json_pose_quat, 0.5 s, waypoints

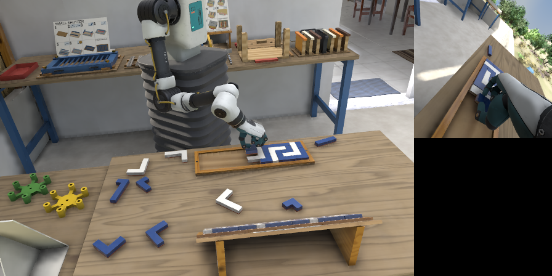R 449 -209 858, 0 0 -100, 77 64 0, 8, tips 18 30 107, 18 62 108, 6 45 63, -10 42 56, -22 42 51. Base. Camera 940 -1109 1536, -53 67 -52, 81 58 -8
{"arm": {"position": [0.449, -0.209, 0.858], "rotation": [0.002, 0.422, 0.907, 0.001], "gripper": 0.008, "thumb": [0.018, 0.030, 0.107], "index": [0.018, 0.062, 0.108], "middle": [0.006, 0.045, 0.063], "ring": [-0.010, 0.042, 0.056], "little": [-0.022, 0.042, 0.051]}, "base": [0.000, 0.000, 0.000]}

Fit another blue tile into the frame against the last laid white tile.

{"arm": {"position": [0.448, -0.210, 0.855], "rotation": [-0.015, 0.412, 0.911, 0.004], "gripper": 0.000, "thumb": [0.019, 0.042, 0.101], "index": [0.020, 0.050, 0.102], "little": [-0.021, 0.041, 0.052]}}
